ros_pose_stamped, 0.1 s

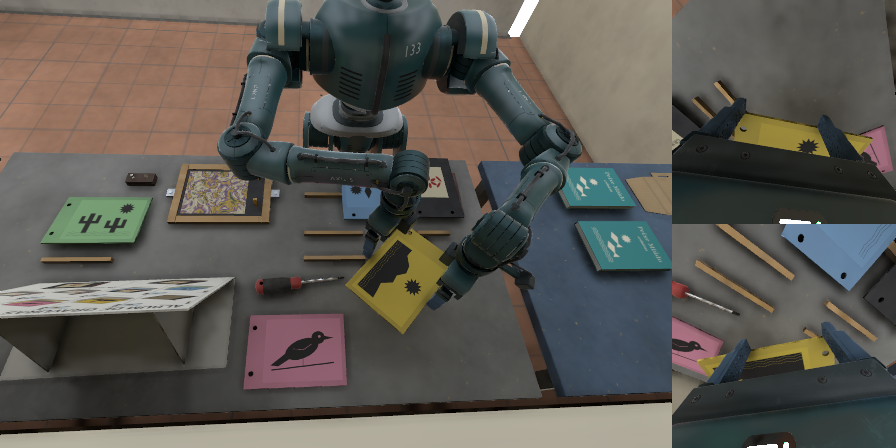R 451 5 974, 1 -1 -100, -72 69 -1, 100. L 563 125 975, -1 0 -100, 72 -69 -1, 100. Base. Camera 788 -155 1583, -51 8 -85, 4 100 7
right_pose: {position: {x: 0.4506, y: 0.0055, z: 0.9737}, orientation: {x: -0.393, y: 0.919, z: -0.005, w: 0.002}}
right_gripper: {position: 0.1001}
left_pose: {position: {x: 0.5631, y: 0.1246, z: 0.9748}, orientation: {x: -0.919, y: -0.394, z: 0.004, w: 0.004}}
left_gripper: {position: 0.1004}
base: {forward: 0.0000, left: 0.0000, turn_left: 0.000}

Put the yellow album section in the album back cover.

right_pose: {position: {x: 0.4354, y: 0.0160, z: 0.9801}, orientation: {x: -0.335, y: 0.942, z: 0.001, w: 0.009}}
right_gripper: {position: 0.1000}
left_pose: {position: {x: 0.5588, y: 0.1139, z: 0.9806}, orientation: {x: -0.942, y: -0.336, z: 0.011, w: -0.002}}
left_gripper: {position: 0.1000}
base: {forward: 0.0000, left: -0.0001, turn_left: 0.000}
